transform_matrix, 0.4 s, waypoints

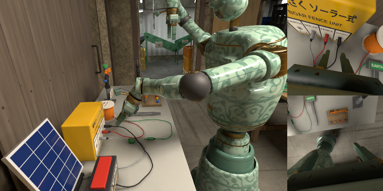R 308 -273 433, 0 0 -100, 0 -100 0, 110. L 642 74 83, 58 -5 -81, -8 -100 1, 34. Base. Camera 571 813 499, -7 -93 -37, -100 9 -4
right matrix: 1.000 -0.002 -0.001 0.308 -0.002 -1.000 0.003 -0.273 -0.001 -0.003 -1.000 0.433; gripper: 0.110
left matrix: 0.812 -0.078 0.579 0.642 -0.060 -0.997 -0.050 0.074 0.581 0.006 -0.814 0.083; gripper: 0.034
base: 0.000 0.000 0.000

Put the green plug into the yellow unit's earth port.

right matrix: 1.000 -0.002 0.000 0.308 -0.002 -1.000 0.002 -0.273 0.000 -0.002 -1.000 0.433
left matrix: 0.816 -0.086 0.571 0.491 -0.067 -0.996 -0.055 0.130 0.574 0.006 -0.819 0.059
